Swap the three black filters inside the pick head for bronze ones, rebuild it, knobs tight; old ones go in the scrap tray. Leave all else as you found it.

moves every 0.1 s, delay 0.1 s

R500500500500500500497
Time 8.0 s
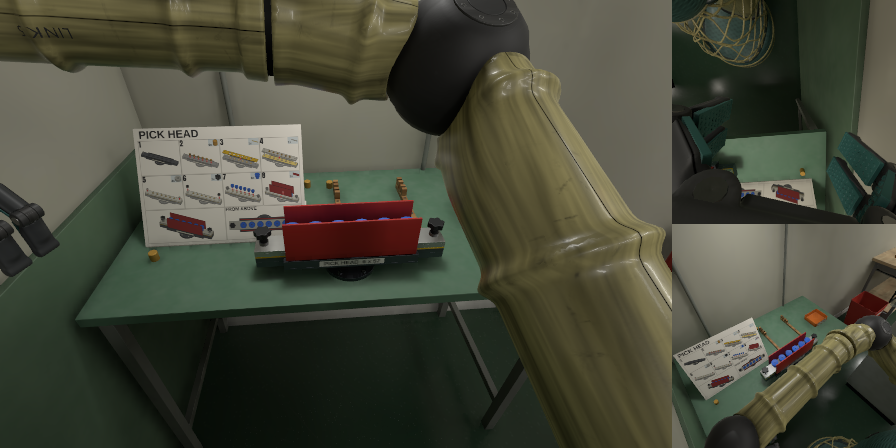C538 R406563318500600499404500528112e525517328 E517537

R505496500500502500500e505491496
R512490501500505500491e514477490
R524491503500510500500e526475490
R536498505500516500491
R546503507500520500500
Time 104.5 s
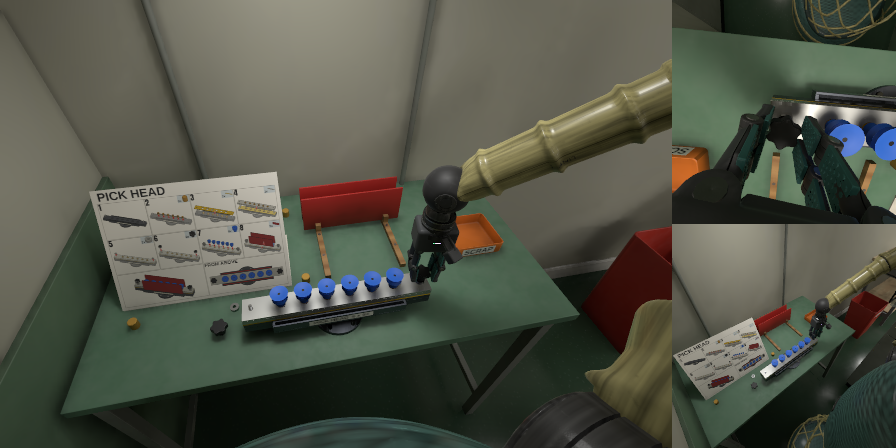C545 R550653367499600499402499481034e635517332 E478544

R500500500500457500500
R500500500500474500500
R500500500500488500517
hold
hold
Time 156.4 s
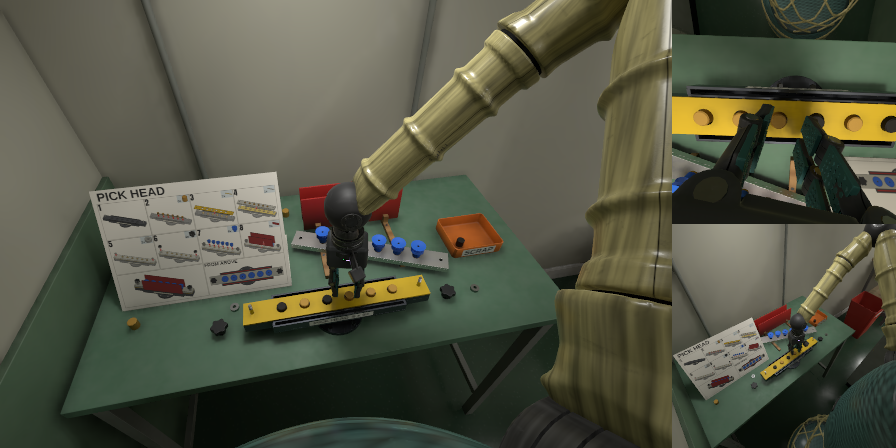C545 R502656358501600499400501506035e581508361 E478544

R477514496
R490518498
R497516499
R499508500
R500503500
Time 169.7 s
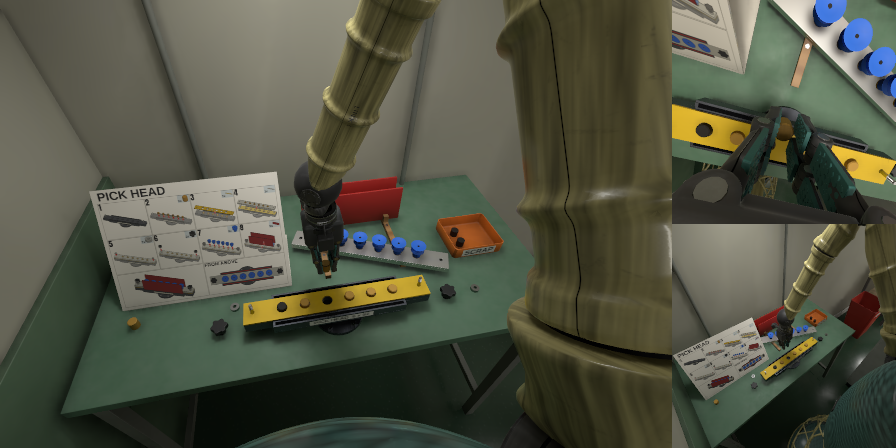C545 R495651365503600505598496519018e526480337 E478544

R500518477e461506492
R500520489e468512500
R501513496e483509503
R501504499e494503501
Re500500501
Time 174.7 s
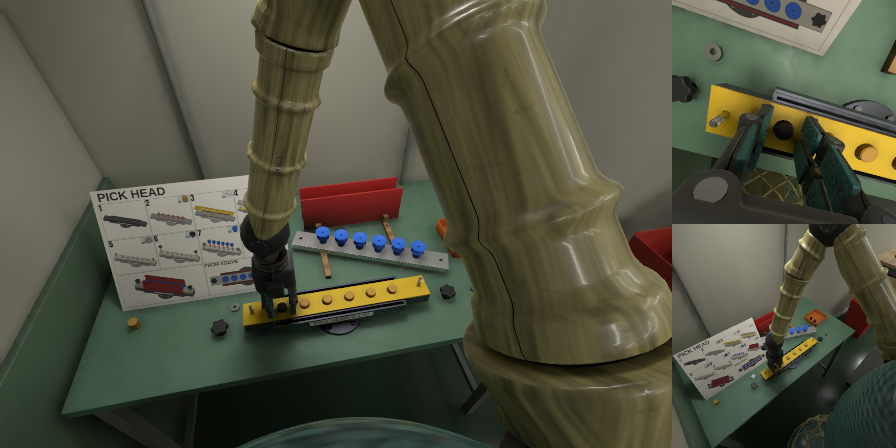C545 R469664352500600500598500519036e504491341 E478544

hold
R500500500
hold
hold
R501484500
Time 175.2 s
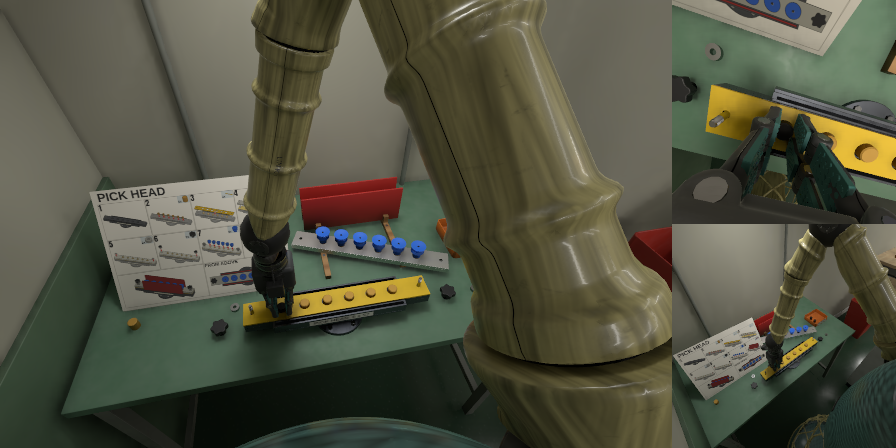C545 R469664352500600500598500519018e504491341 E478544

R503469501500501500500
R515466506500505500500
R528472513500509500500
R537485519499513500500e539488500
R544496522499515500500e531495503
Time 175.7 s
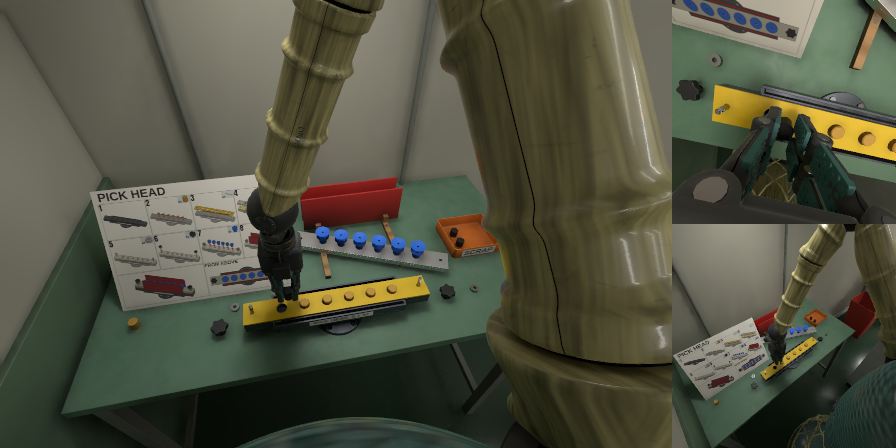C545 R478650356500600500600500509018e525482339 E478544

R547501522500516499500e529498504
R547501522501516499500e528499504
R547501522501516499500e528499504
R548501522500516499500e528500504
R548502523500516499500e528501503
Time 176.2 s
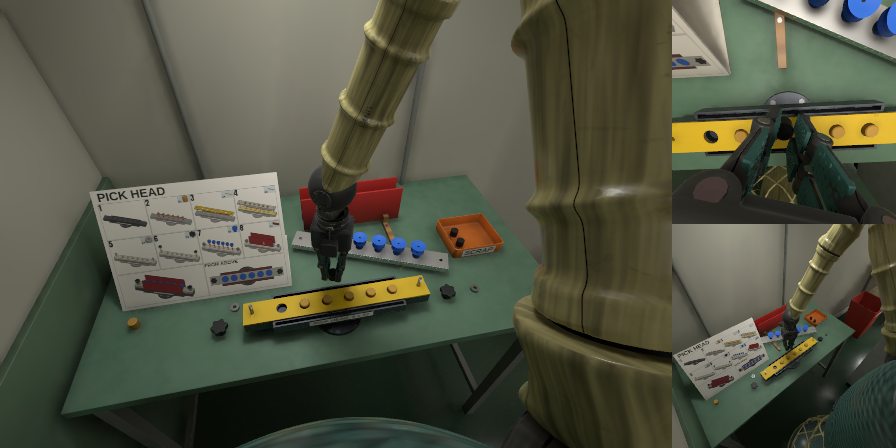C545 R504650368499600499598500478018e543481342 E478544

R547502523501516499500
R547501522501516499500
R547501522500516499500
R548501523500516499500
R548501524501516499500
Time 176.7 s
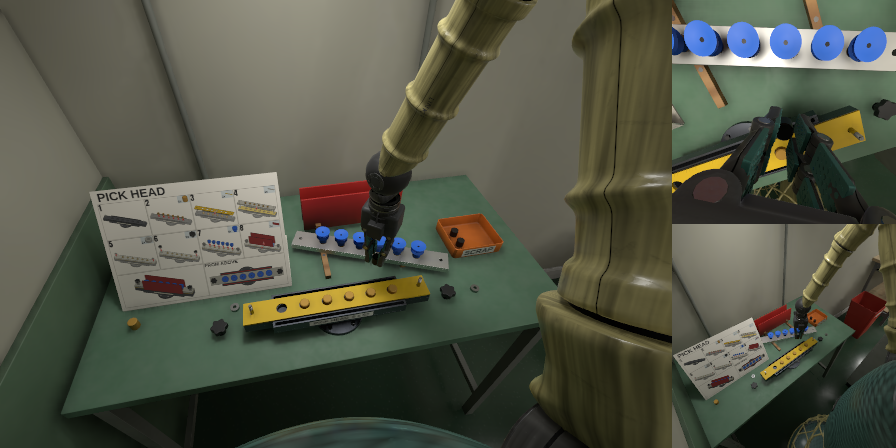C545 R530651381500600499586500449018e563484344 E478544

R547501523501516499500e538507500
R547501522501516499500e539509500
R548501522500516500500e533509499
R547501523500516500500e528508499
R546501523501516499500e525509499
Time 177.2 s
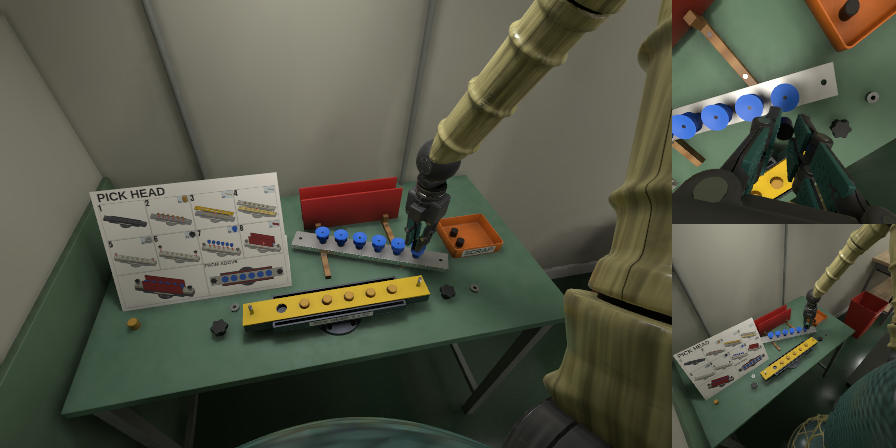C545 R557652394499600499567500425018e584489343 E478544

R547501523501516499500e526510498
R547501522500516499500e535514497
R548501522500516499500e535515497
R548501523501516499500
R546502522501516499500
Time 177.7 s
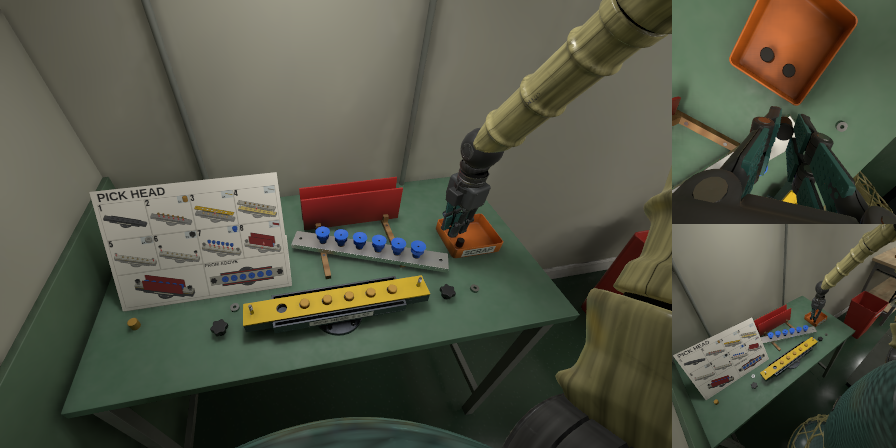C545 R583654406499600500540500409018e602496341 E478544

R541504520500515499500e524517500
R536509517500512499500e526521501
R524516511501508500500
R511520506501504500500
R502512502
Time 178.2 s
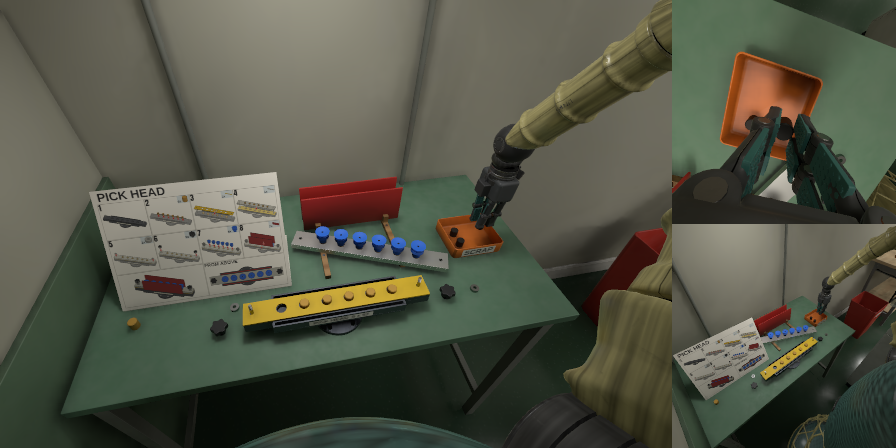C545 R602659415499600500519500402018e612506343 E478544

R498502499
hold
hold
hold
hold
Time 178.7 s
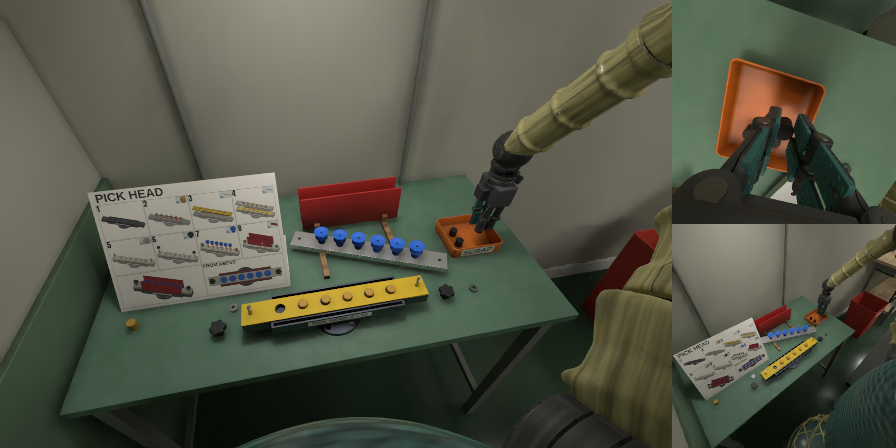C545 R602661415500600500519500402018e611506344 E478544

R501501501
R501502501
hold
hold
hold
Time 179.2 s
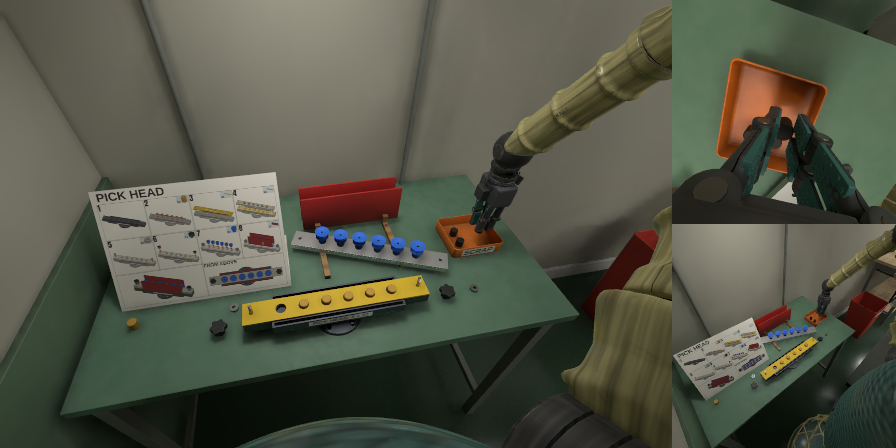C545 R602662415500600500519500402018e611507344 E478544

hold
R499513499
R500527500
R500530501500500500500
R499523501
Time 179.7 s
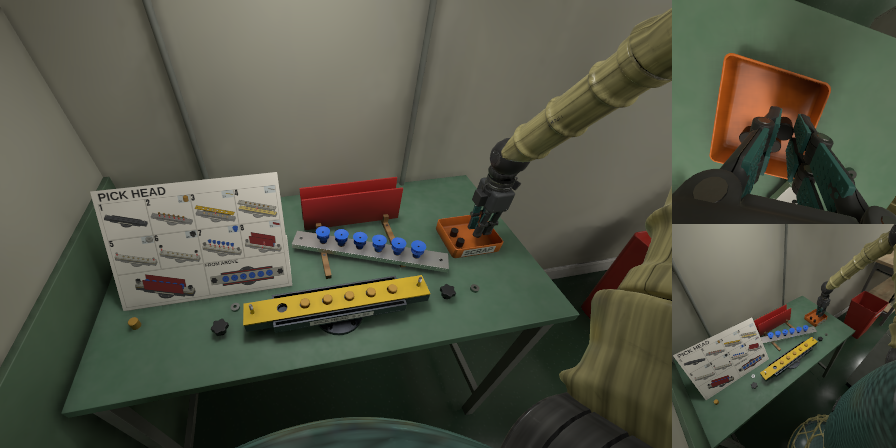C545 R602669416500600500519500402018e612513349 E478544

R499512499
R498503497500500500514
hold
hold
hold
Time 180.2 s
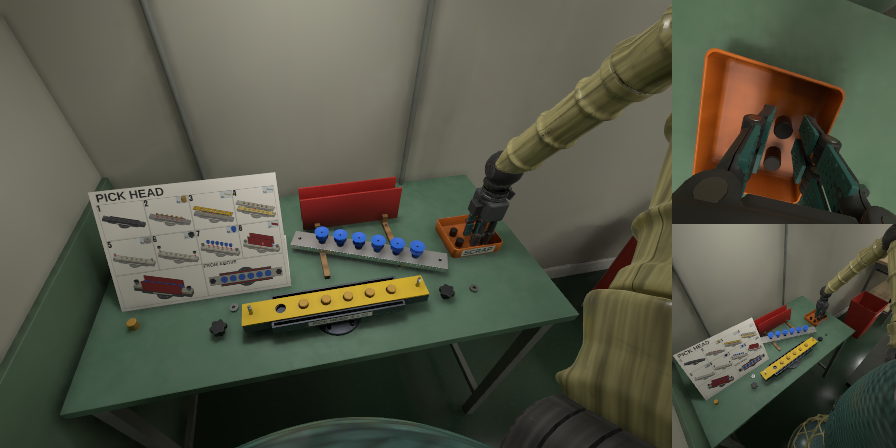C545 R602674415500600499519499402032e611515351 E478544

hold
hold
hold
hold
hold
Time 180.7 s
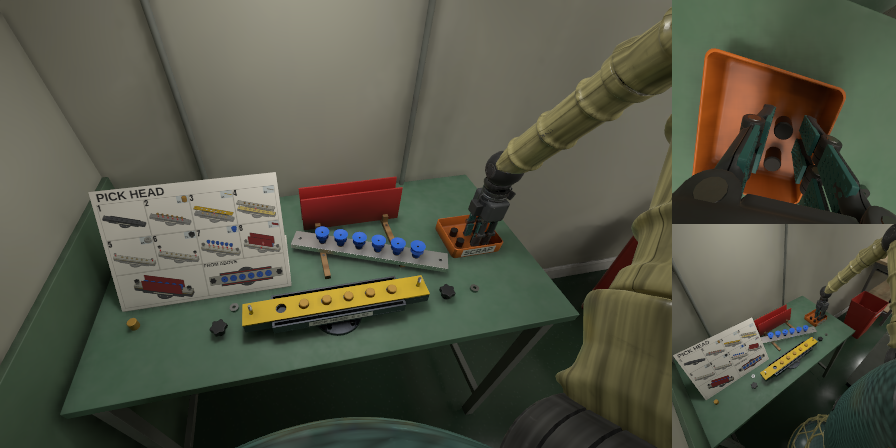C545 R602675415500600499519499402032e611516351 E478544

hold
hold
R500499499
hold
hold
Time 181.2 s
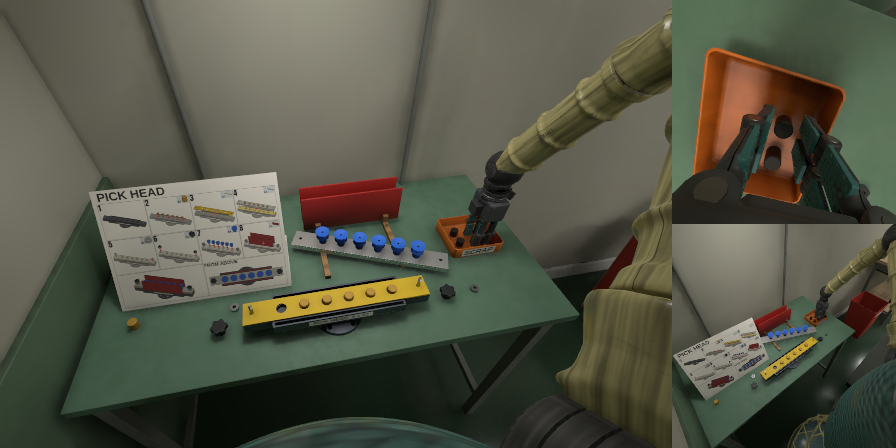C545 R602674415500600499519499402032e612515350 E478544

hold
hold
R500483500
R500466499
R500458491
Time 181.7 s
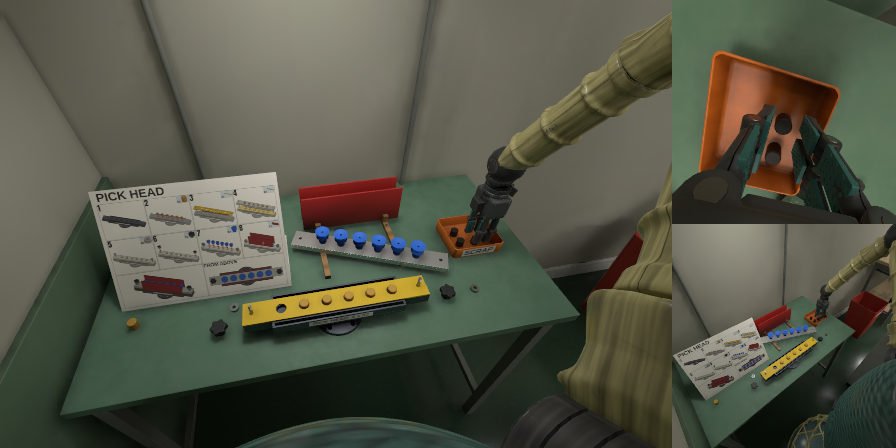C545 R602667415500600500519500402032e612511346 E478544

R502460481e500468474
R504472465e500469472
R503486452
R488497451
R469501459
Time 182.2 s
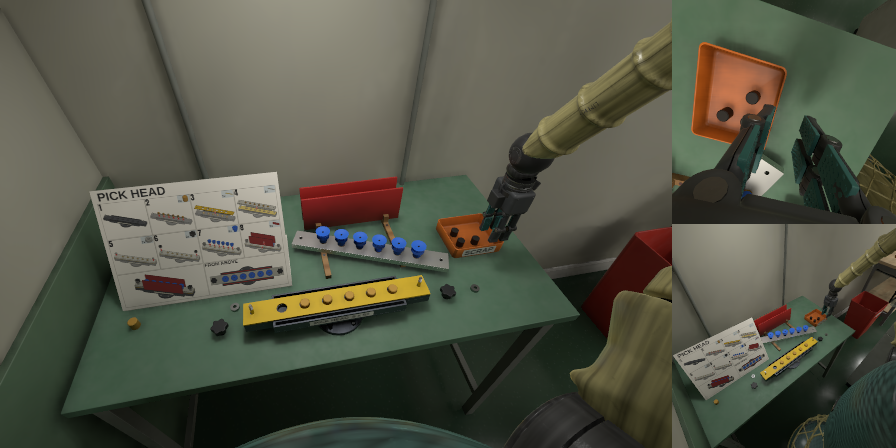C545 R601655396499600500519500402032e611494334 E478544

R452503472
R442502483
R440501487
R440501488500500500500
R442502489e456494514
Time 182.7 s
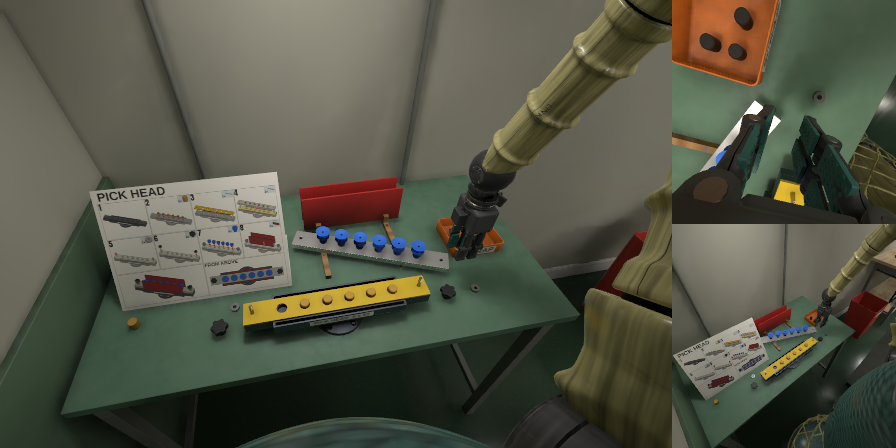C545 R573656386501600500519500402032e586487341 E478544

R442503490e460497512
R441502489
R440502488e458499508
R440502488e461500507
R441501490
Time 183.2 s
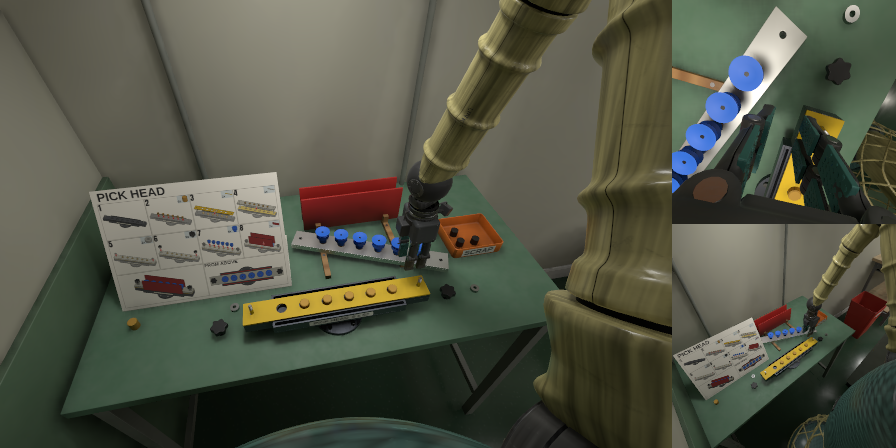C545 R540657379501600500519500402032e561485346 E478544

R441502490
R441502489500500501503e462503503
R440502488
R441501489
R441502489
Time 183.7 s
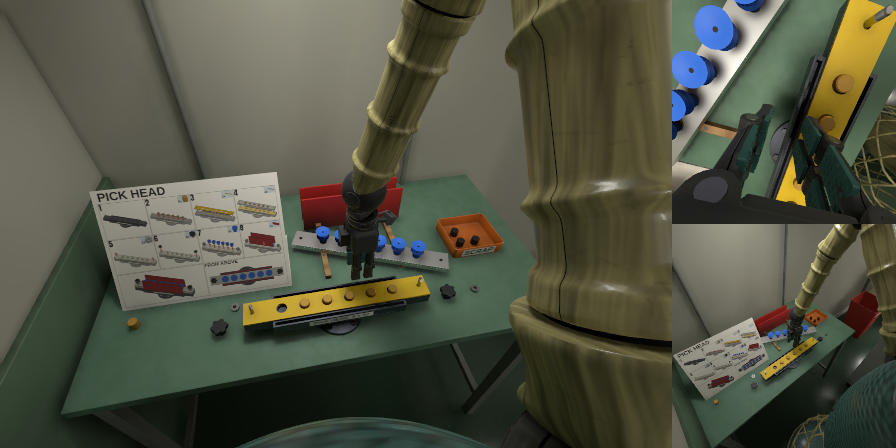C545 R508658373501600500519500402035e535486346 E478544

R440502489
R440502490
R441502489
R441501490
R441501490
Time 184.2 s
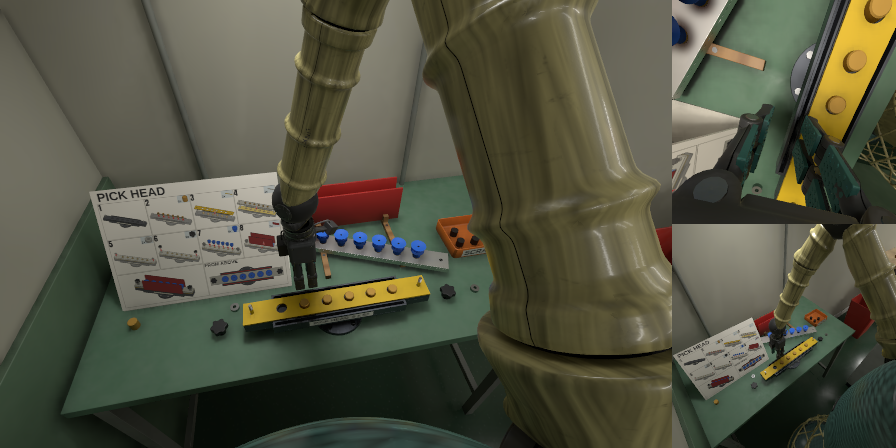C545 R476659367501600500519500402035e511489342 E478544

R441502489
R441502489e472512498
R441502489e475513499
R442502489e471514496
R442502489
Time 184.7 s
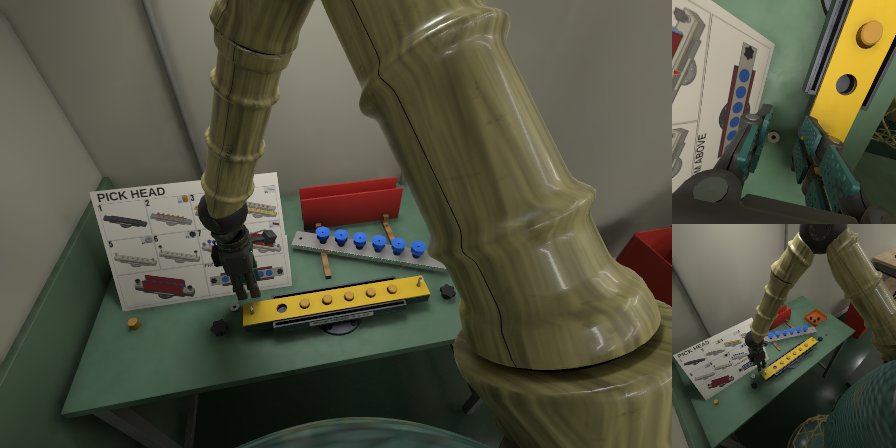C545 R443661361501600500519500402035e493496339 E478544

R441501489e476517499
R441502489e477520501
R442502490e475520498
R442502489e478523502
R442502489e477524501
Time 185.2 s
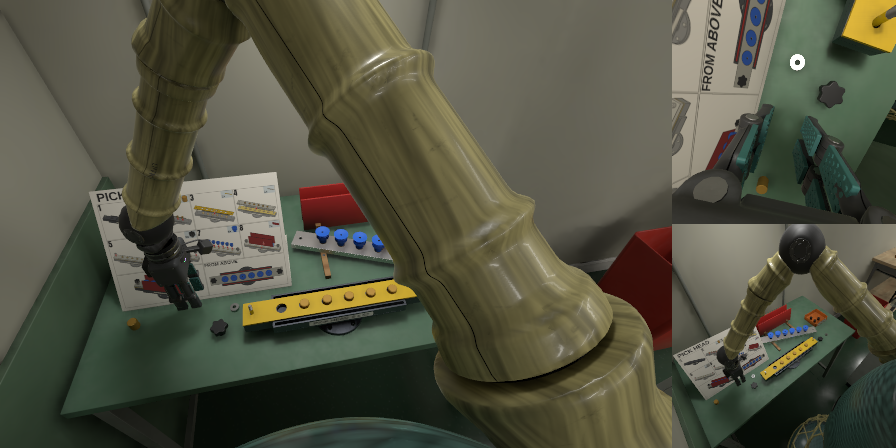C545 R411662355501600500519499402035e480507339 E478544

R442502489e477527503
R444503489e478529503
R451504491e479527501
R460506492e485527505
R474513495
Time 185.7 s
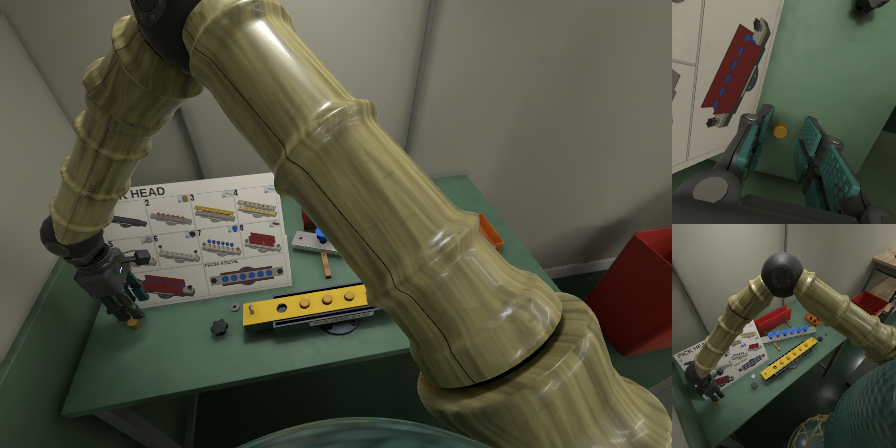C545 R382664349501600500519499402035e468523340 E478544

R488519498
R496513500
hold
hold
hold
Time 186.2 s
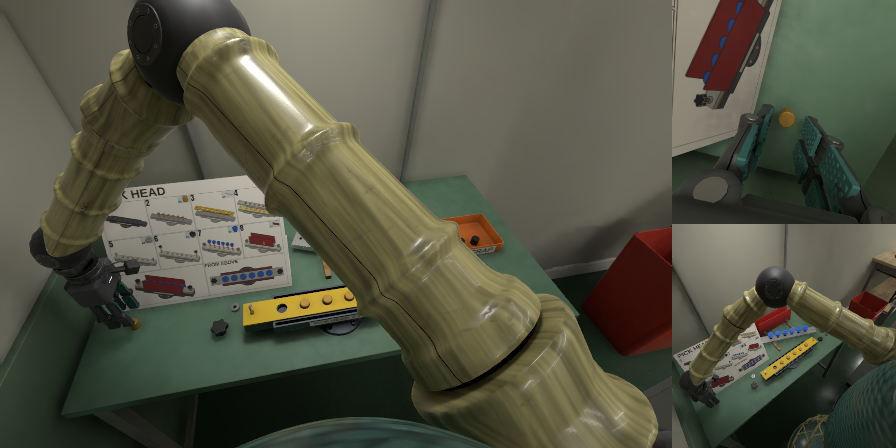C545 R379669349501600500519500402035e465528340 E478544

hold
R500500500
hold
R501501500
hold
R500500500
hold
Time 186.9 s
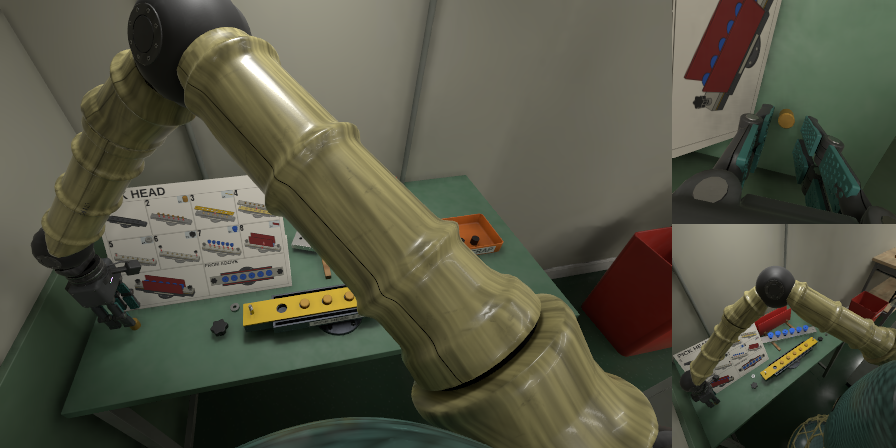C545 R379670349500600500519500402035e465528340 E478544

hold
R502507500
R504514499
R504514499
R502510500
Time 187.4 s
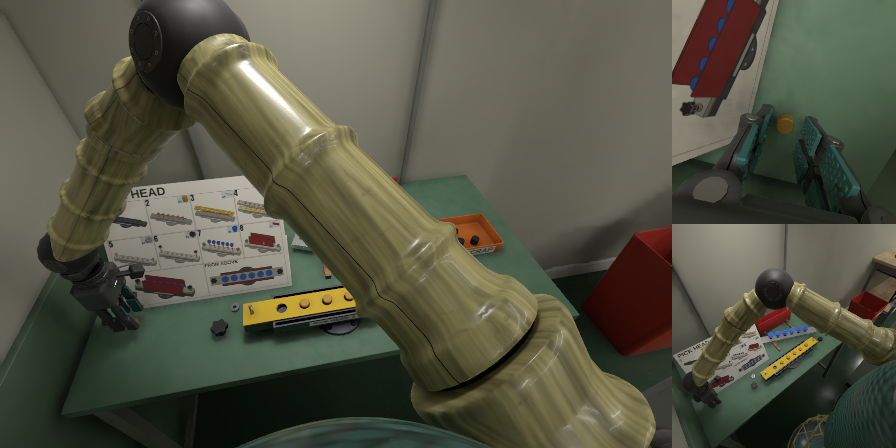C545 R380674348501600500519500402035e464530341 E478544

R501506500
R500503500
hold
hold
R500499500500500500465
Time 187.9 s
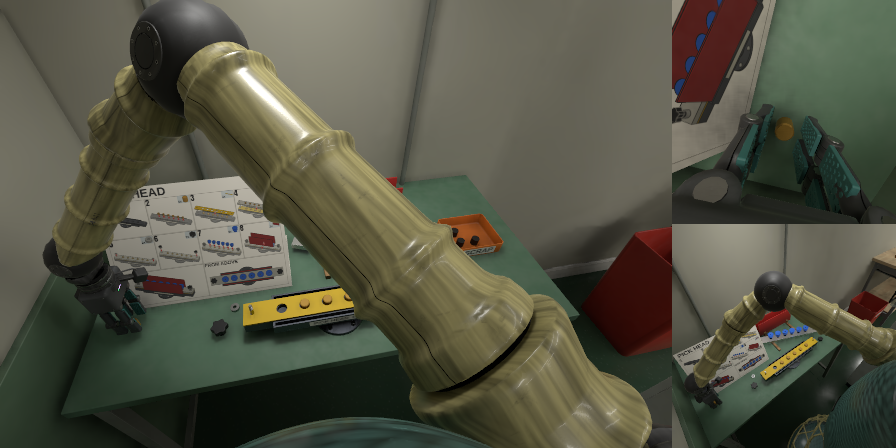C545 R380676349500600500519500402035e463532341 E478544

hold
hold
hold
hold
hold
R505486500500499500500
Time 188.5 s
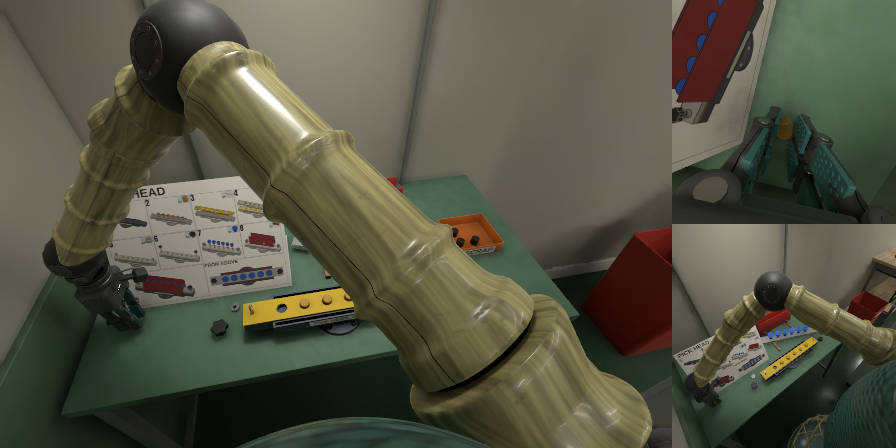C545 R380676349500600500519500402018e464532341 E478544

R513473500500498500500
R526472500499497500500
R539479500499495500500
R546484502500494500500
R550485502500494500500
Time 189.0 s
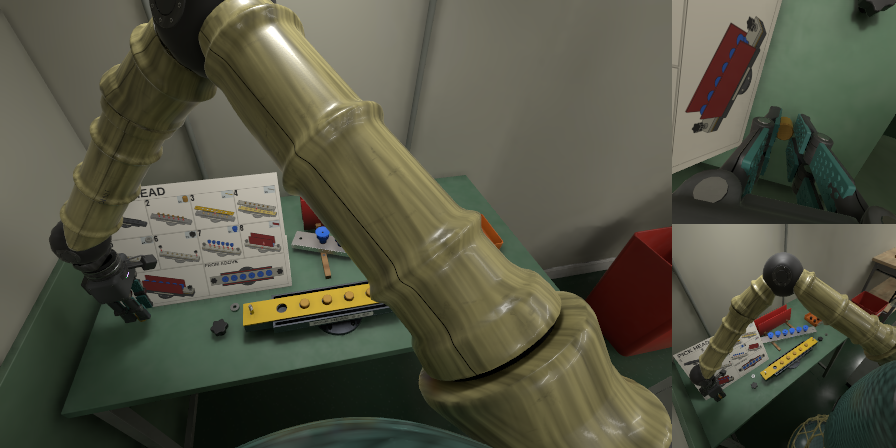C545 R394664349500600500525500403018e477516343 E478544

R551484501499494499500
R552483501499494499500
R552484502499494499500
R551485502500493499500
R551485502500493499500
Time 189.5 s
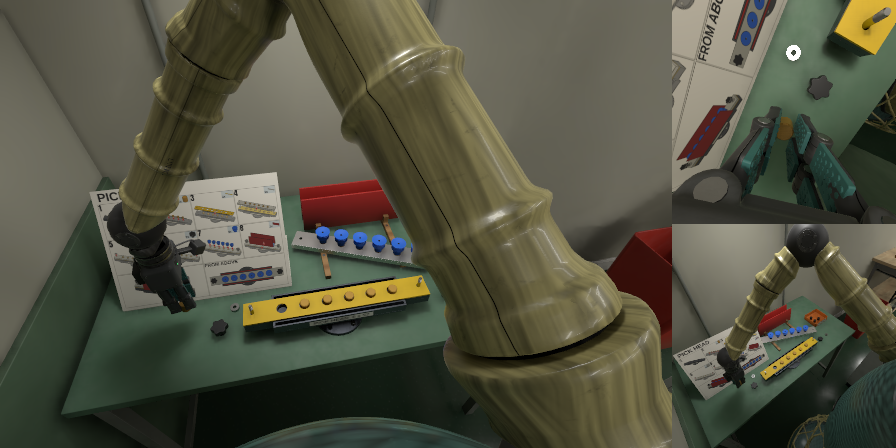C545 R422656350499600499536500407018e498501346 E478544

R551484502500493499500
R552484502500494499500
R552485502499494499500
R551485501499493499500
R550486502500494499500
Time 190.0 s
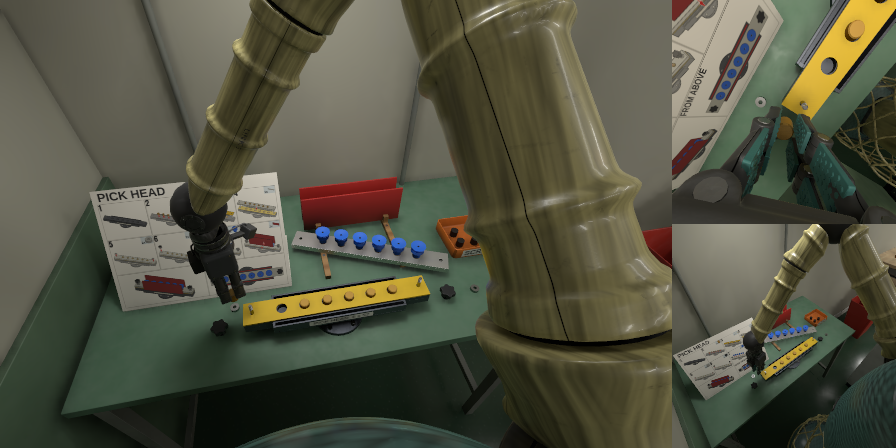C545 R450647351499600499548499412018e523490347 E478544

R544492502500495499500
R537501501500495499500
R522518501
R509532501500499499500
R502534500
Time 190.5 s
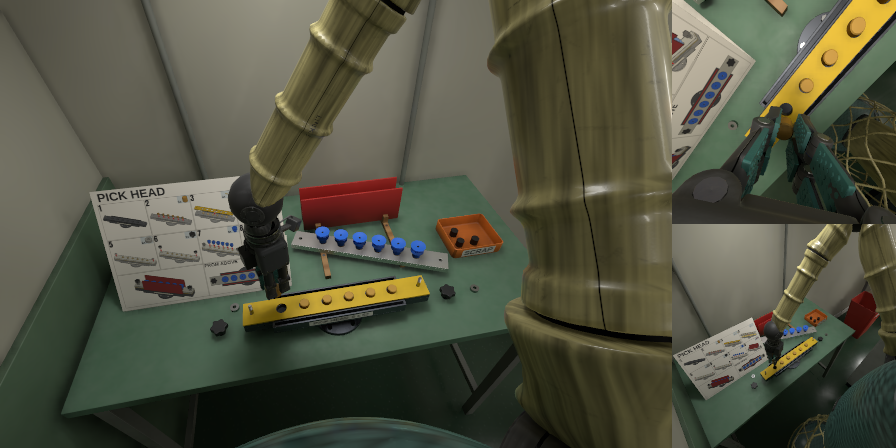C545 R469649352500600499555499416018e530490349 E478544

R499526500
R500513499
R501504499
hold
hold
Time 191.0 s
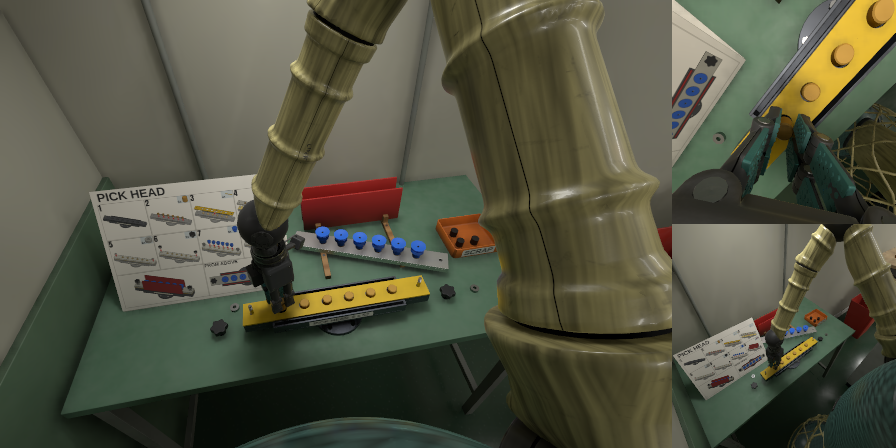C545 R469659351500600499555499417018e523493350 E478544

hold
R500499500
hold
R500499500
R499499500
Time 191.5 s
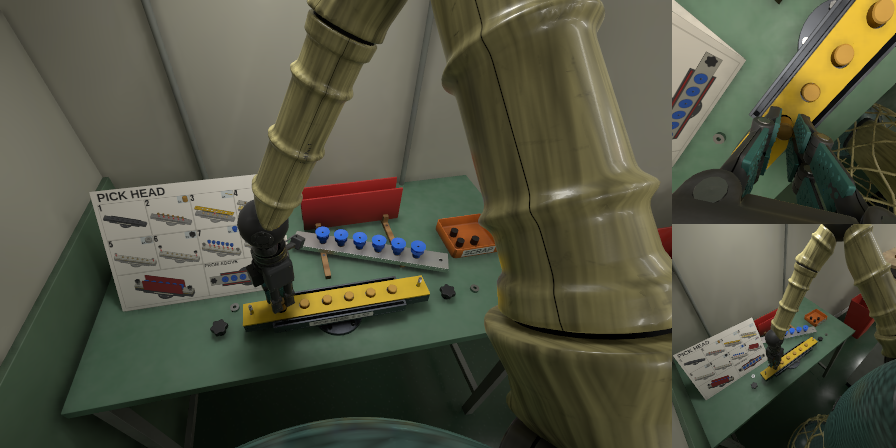C545 R469659352500600499555499417018e523493350 E478544

hold
hold
hold
R500501500
R500503500
R500505500
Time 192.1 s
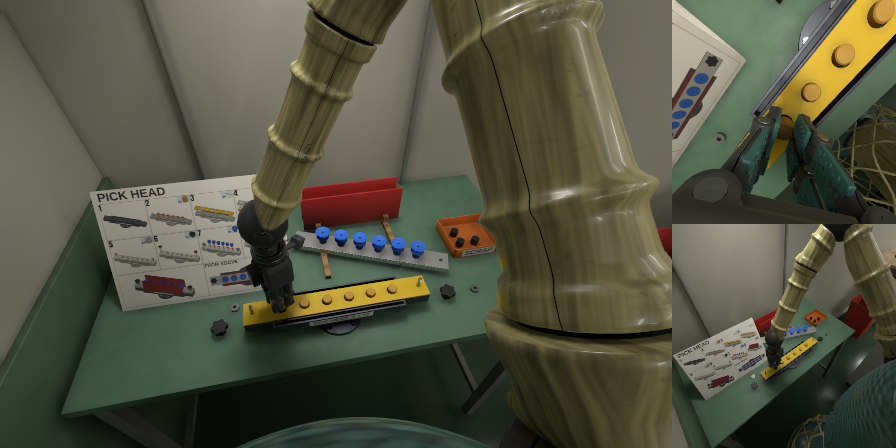C545 R469659352500600499555499417018e523494350 E478544

R500505500
R500504499
R500504499
R500504499
R500504500
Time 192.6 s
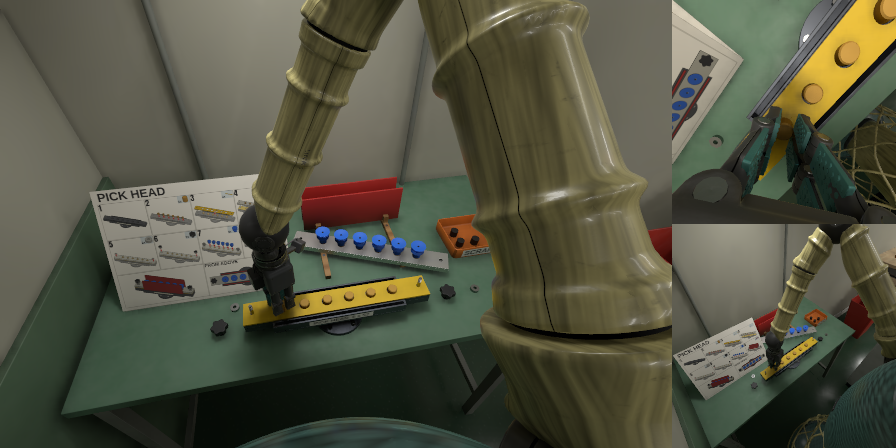C545 R469662352500600499555499417018e520495351 E478544

R500505500
R500505500
R500504499
R500504499
R500504500
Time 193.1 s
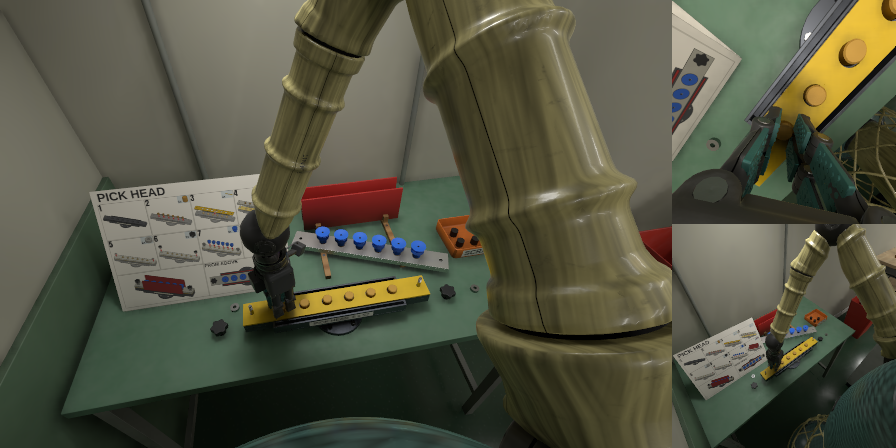C545 R469664352500600500555499417018e518496351 E478544

R500500500500500500500
hold
hold
hold
hold
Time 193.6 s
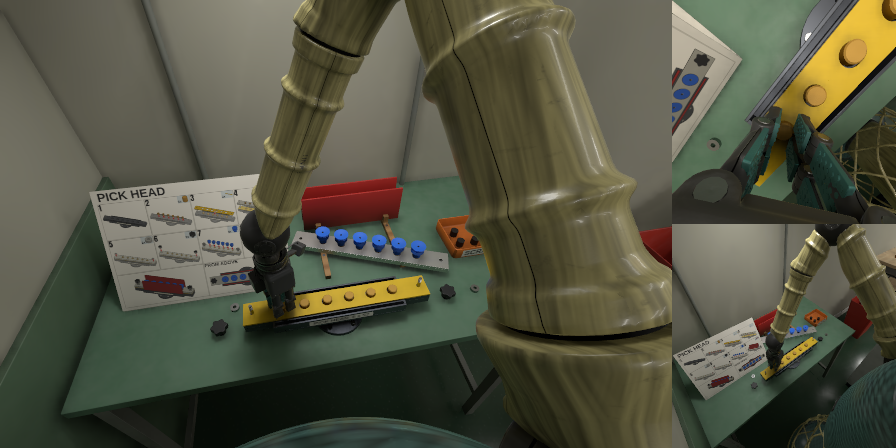C545 R470664352500600500555500417018e518496351 E478544

hold
R500500500499500500518
hold
hold
hold
